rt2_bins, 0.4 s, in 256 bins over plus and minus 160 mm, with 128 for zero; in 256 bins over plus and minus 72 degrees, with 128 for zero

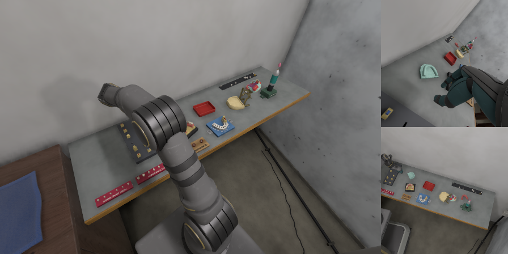R 521 -87 83, 6 -3 -100, -17 -99 2, 13, tips 12 22 104, 13 57 106, 5 37 62. Base. Head -39 48. Camera 1 109 608, 52 -43 -74, -63 -78 0

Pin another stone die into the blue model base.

0 161 181 117 127 122 134 215 128 128 128 128 128 128 128 128 128 128 128 128 128 128
